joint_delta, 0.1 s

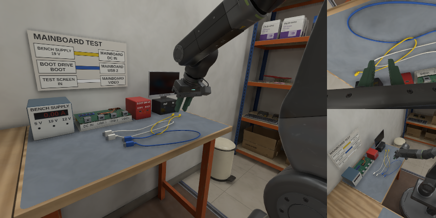R joints 6 11 105 -4 39 9, 485 -117 109, 43 -9 -90, 20 98 0, 26. Torso joints 293. Base. Camera 68 310 263, 75 -61 -26, -62 -78 3

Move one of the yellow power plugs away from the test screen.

R518571416467546587500 B500500500
